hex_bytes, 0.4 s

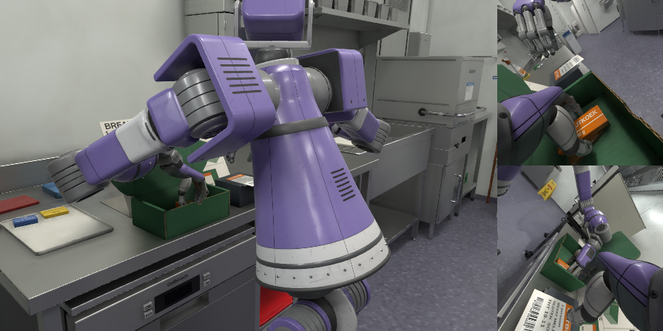R -21 291 1189, -28 95 13, -78 -14 -61, 58, tips 15 11 124, 21 83 125, 4 83 125, -13 84 122. L -160 411 1091, 0 100 0, -67 0 -75, 48, tips 15 -15 125, 21 -78 126, 4 -78 125, -13 -79 122. Base. Camera 1344, 0 26 97, 100 -1 0

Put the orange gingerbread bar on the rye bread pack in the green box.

80080080080080080066180080080080080080080080080080080080080080B62A8008008007BC800800800800800800800800800800800800800800800
